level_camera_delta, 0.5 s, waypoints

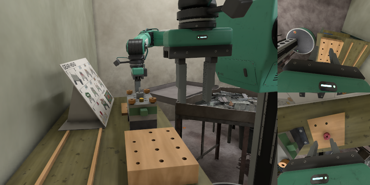R -12 214 855, 0 100 0, -11 0 99, 43. L 104 97 349, 0 100 0, -99 0 -10, 39. Camera 1141, -1 24 97, 100 4 0

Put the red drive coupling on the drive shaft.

R500534515500500500500 L500500499500499500500
